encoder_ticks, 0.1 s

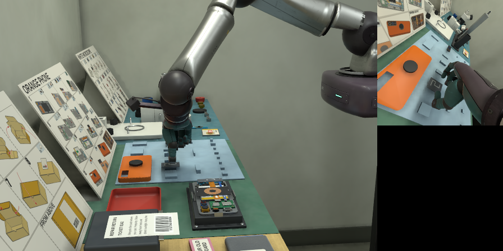R joints 6 69 41 79 105 -82 -31, 580 58 31, -1 0 -100, 1 -100 0, 24, tips 17 20 107, 17 74 108, 6 43 74, -10 40 66, -21 39 59. Torso joints 720. Base. Camera 589 1148 406, -5 -97 -25, -100 6 -2
2121,2836,2514,2949,3238,1120,1692,24,17,20,107,17,74,108,6,43,74,-10,40,66,-21,39,59,720,0,0,2048

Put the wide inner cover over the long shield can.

2119,2843,2510,2946,3233,1125,1696,24,17,20,107,17,74,107,6,44,74,-10,40,66,-21,39,60,720,0,0,2048
